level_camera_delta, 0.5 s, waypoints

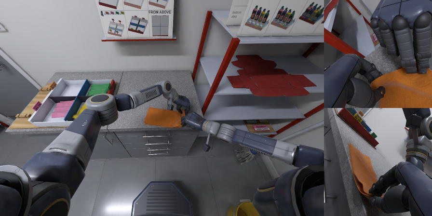R 127 605 357, -30 86 42, -76 -48 44, 0, tips 16 37 126, 25 51 126, 8 52 127, -10 43 56, -22 42 51. L 128 615 444, 4 100 1, -100 4 -5, 0, tips 16 -42 122, 23 -57 125, 6 -56 124, -11 -43 56, -22 -42 51. Base. Head 0 52. Camera 640, 0 79 61, 100 0 0

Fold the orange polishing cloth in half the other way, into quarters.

R506499515504485476500t501527489i496488495m497487493r500500500l500500500 L499499514499488499500t501487495i499508497m499506497r501500501l501501501 B501500500
